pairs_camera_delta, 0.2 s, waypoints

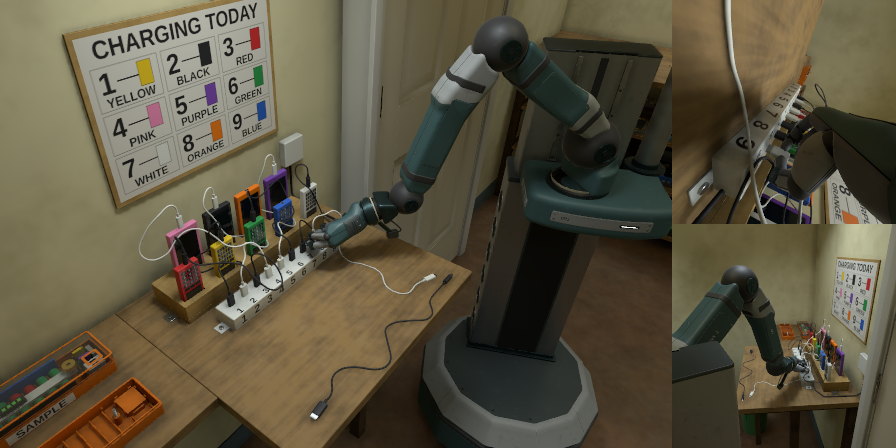R -59 27 1144, -78 9 62, -51 49 -71, 4, tips 17 33 107, 18 58 109, 6 45 63. Base. Camera 749, 0 -81 -59

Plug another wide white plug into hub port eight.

position x=+0 y=+1 z=+1 rotation rx=+0.1 ry=+0.2 rz=+0.0 grip=-4 thumb thumb_x=+3 thumb_y=+21 thumb_z=-13 index index_x=+5 index_y=-21 index_z=-15 middle middle_x=+0 middle_y=+0 middle_z=+2 | base forward=+0 left=+0 turn_left=+0.0
